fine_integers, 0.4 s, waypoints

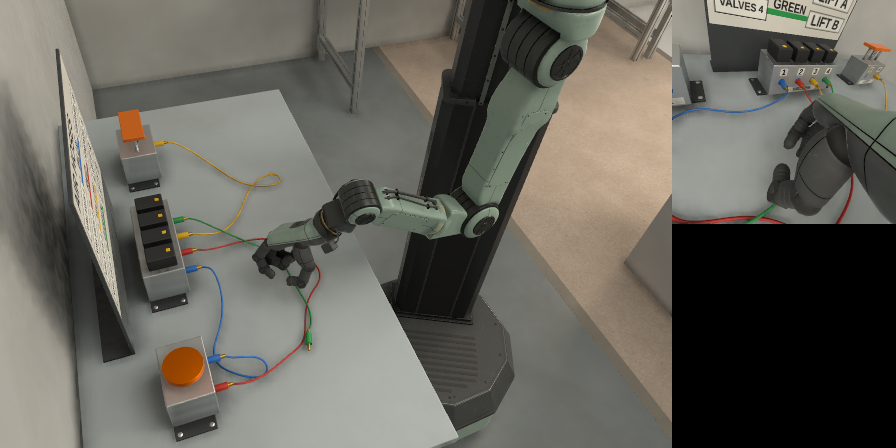R 321 -441 44, 32 -11 -94, -32 -95 0, 14, tips 22 33 128, 23 79 131, 8 53 89, -13 48 80. Base. Camera 1026 -304 1013, -67 -3 -74, -10 99 5
32090,-44084,4429,30014,-4938,5279,1363,2183,3323,12836,2344,7907,13090,819,5286,8932,-1347,4808,7971,0,0,0

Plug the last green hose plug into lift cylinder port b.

38758,-38146,4538,29541,1727,5340,1422,2193,3301,12843,2409,7876,13068,820,5287,8943,-1346,4807,7980,-14,0,5
